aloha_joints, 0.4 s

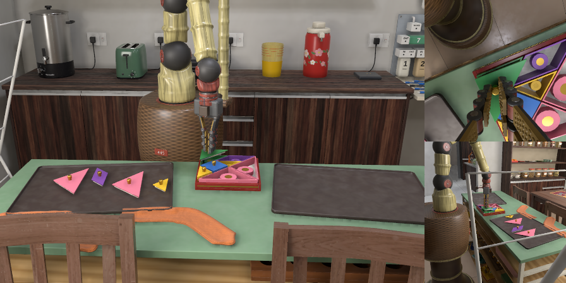R joints -41 4 35 116 0 26 43, 336 268 84, 0 0 -100, 4 100 0, 11. Torso joints 215. Base. Camera 1719 811 675, -87 -33 -36, -36 93 0
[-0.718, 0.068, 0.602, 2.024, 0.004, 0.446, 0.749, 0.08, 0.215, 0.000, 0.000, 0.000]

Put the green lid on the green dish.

[-0.723, 0.073, 0.613, 2.026, -0.004, 0.421, 0.753, 0.00, 0.215, 0.000, 0.000, 0.000]
